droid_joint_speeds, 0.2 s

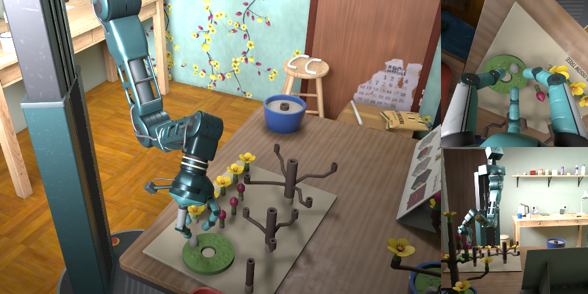R joints 57 17 106 -36 -100 -130, 248 -370 83, 0 0 -100, 51 86 0, 36, tips 0 -27 152, 23 13 152, -23 13 152. Torso joints 644. Base. Camera 248 -1156 824, 7 83 -55, 100 -8 0

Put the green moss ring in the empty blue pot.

[0.00, -0.07, -0.08, 0.02, 0.13, 0.09, 0.75, 0.000, 0.000, 0.000, 0.000, 0.000, 0.000, 0.000, 0.000, 0.000, 0.000, 0.000, 0.000, 0.00]
